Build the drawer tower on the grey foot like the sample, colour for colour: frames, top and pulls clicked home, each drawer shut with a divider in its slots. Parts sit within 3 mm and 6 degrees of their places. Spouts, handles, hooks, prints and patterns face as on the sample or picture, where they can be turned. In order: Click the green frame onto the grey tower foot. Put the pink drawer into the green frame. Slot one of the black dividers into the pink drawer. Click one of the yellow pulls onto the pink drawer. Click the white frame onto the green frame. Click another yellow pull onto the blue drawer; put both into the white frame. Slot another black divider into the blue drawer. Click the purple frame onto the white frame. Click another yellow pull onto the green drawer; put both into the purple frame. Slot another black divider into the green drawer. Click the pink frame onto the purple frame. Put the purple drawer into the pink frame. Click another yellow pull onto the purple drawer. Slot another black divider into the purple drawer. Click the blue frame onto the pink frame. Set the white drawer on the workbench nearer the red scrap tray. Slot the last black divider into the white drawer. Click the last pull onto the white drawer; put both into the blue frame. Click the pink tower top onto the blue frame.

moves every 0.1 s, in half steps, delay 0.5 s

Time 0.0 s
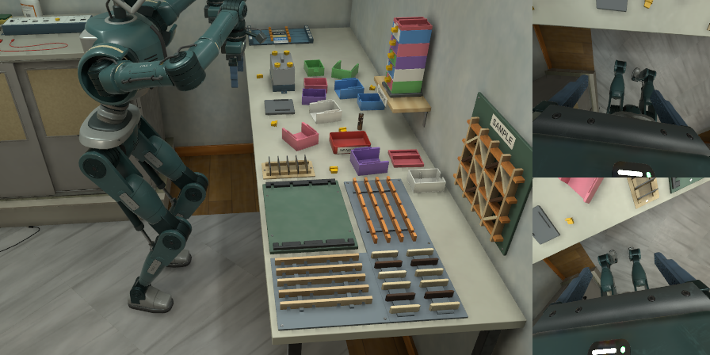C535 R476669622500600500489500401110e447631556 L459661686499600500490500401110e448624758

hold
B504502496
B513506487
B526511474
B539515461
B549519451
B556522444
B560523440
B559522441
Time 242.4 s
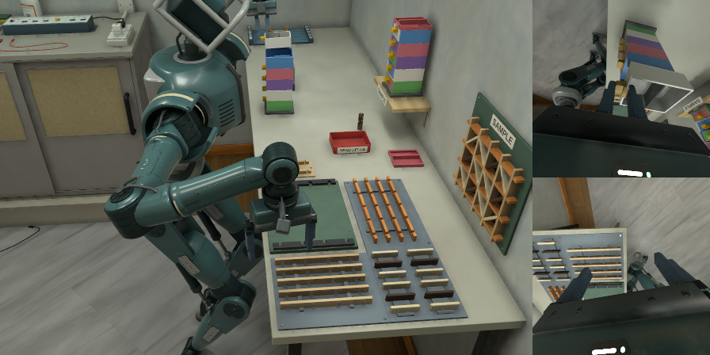C535 R504679437499600500403500474110e434650437 L496667707505593463600495500021e429631692

L496502495
L493506492499502502500
L493506492
L496508495
L498510499502500501500
L500512500
L500510500
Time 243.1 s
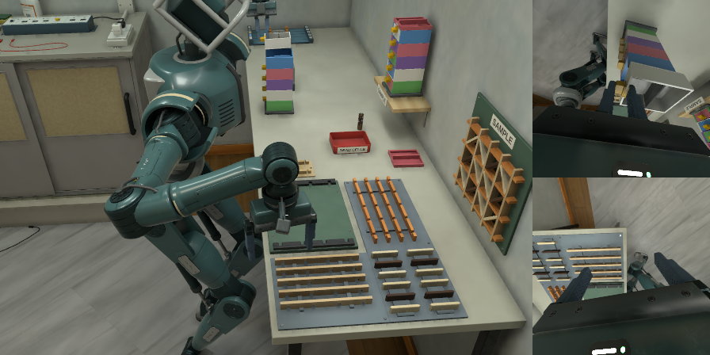C535 R504679437499600500403500474110e434650437 L496668707504593463600495500021e429631692

L500500500
hold
hold
hold
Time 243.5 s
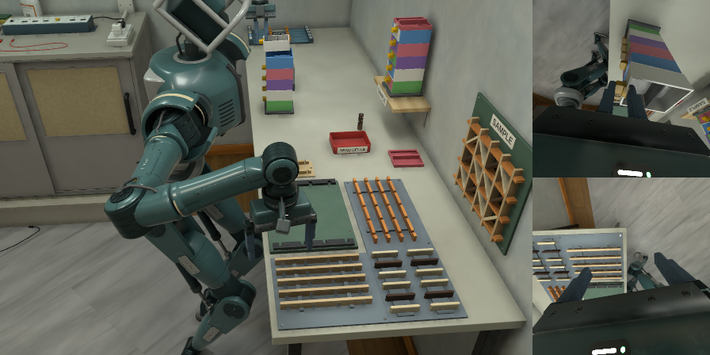C535 R504679437499600500403500474110e434650437 L495670705503593463600497499021e428631691

hold
hold
L500492500
L500484500
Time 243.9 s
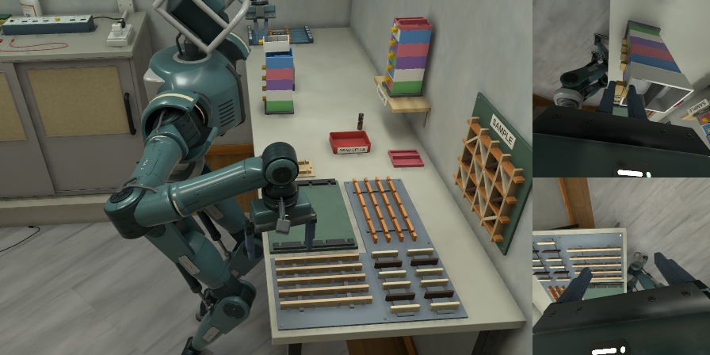C535 R504679437499600500403500474110e434650437 L495670705503593464600497499021e428631691

L501486507
L501492512
L502496510
hold
L500500500
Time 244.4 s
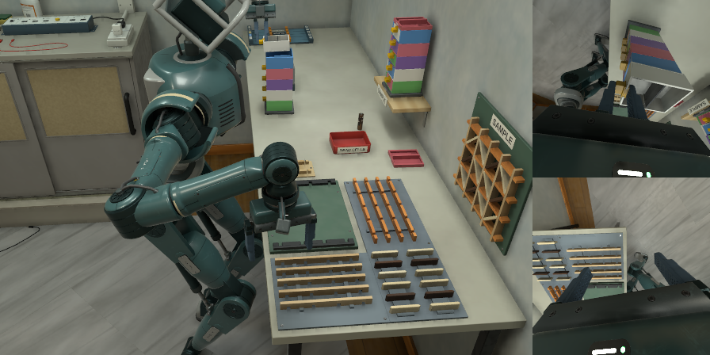C535 R504679437499600500403500474110e434650437 L495668705503593464600497499021e428631691

hold
hold
hold
L501500498
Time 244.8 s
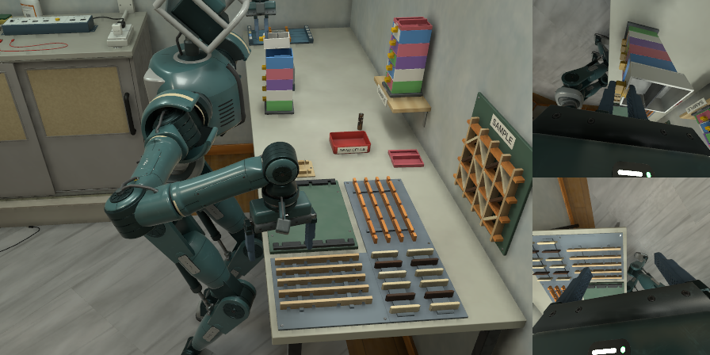C535 R504679437499600500403500474110e434650437 L495667707503593464600497499021e429630692

L501500494
L501502489498498499500
L500502487
L499502488
L501500489
L502500488
L502502488500498500500
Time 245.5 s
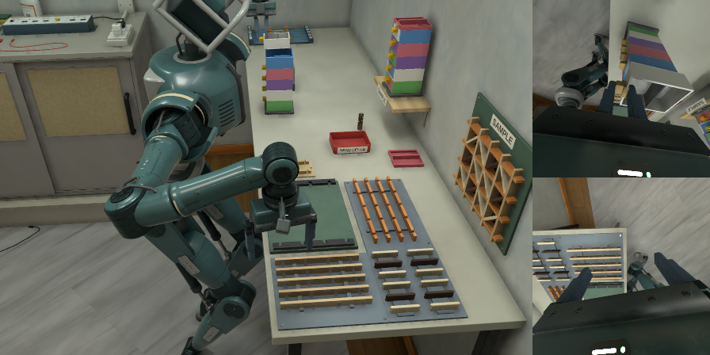C535 R504679437499600500403500474110e434650437 L495667706503593464600497499021e429630692

L501502489
L499502488
L499500488
L501502489
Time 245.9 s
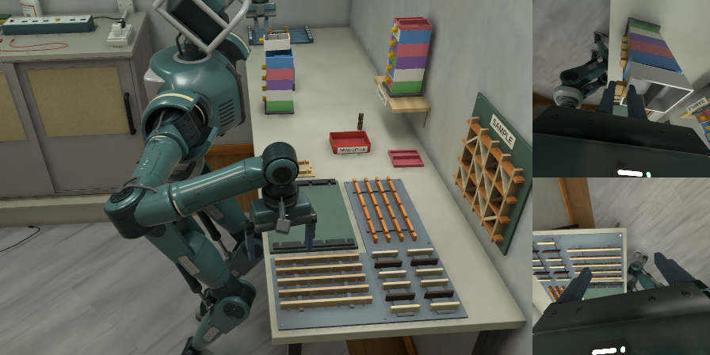C535 R504679437499600500403500474110e434650437 L496668704503593463600496500021e428630691

L502504492
L500508496500498500500
L500510500
L500512500
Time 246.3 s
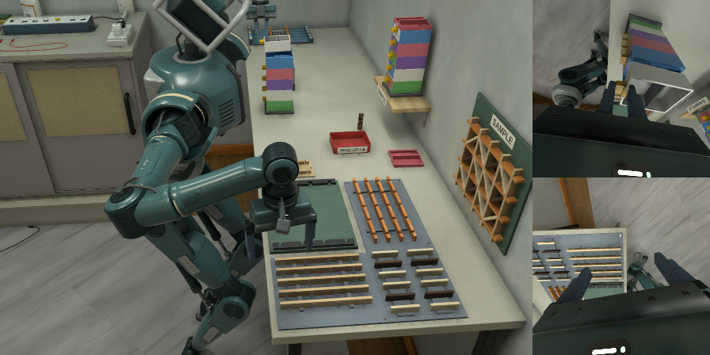C535 R504679437499600500403500474110e434650437 L496668701503593463600497501021e427630690

L501510503
L500506504
L500506504501500498500
L500508500503500499500
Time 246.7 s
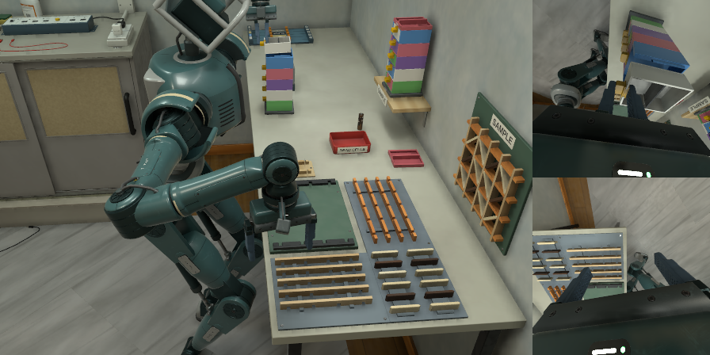C535 R504679437499600500403500474110e434650437 L496670700504593463600497502021e426631690

L499510497507500499500
L499510497509500500500
L499508497507500499500
hold
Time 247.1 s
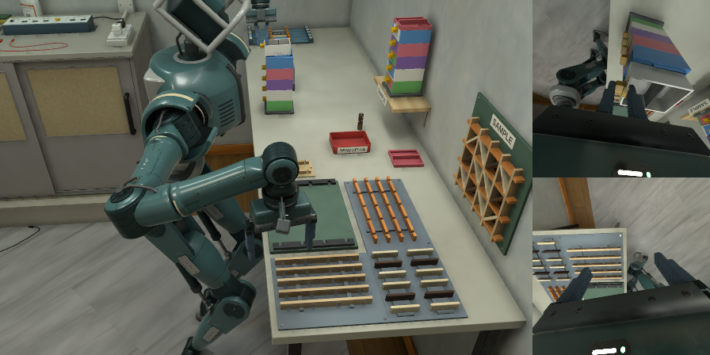C535 R504679437499600500403500474110e434650437 L496671701504593463600497502021e426631690

hold
hold
L502506501500500504500
L502514501500500509500
